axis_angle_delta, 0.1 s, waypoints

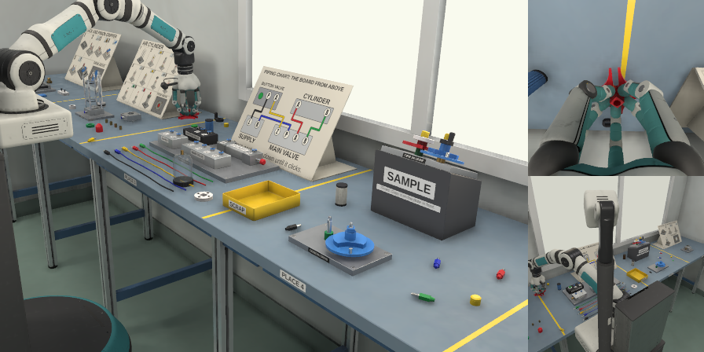R 732 211 57, 6 2 -100, 77 64 6, 18, tips 0 -16 146, 17 -5 146, 11 15 147, -10 13 146, -15 -5 146. Base. Camera -400 -1694 590, 58 74 -34, 79 -62 1

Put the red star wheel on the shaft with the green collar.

position: -2.6 -8.1 8.0; rotation: 0.26 -0.82 -0.52 19.3; gripper: 0.3; thumb: 0.0 1.1 -0.6; index: -1.6 0.4 -0.9; middle: -1.1 -1.4 -0.9; ring: 1.0 -1.2 -0.9; little: 1.5 0.5 -0.9
base: 0.0 0.1 0.0
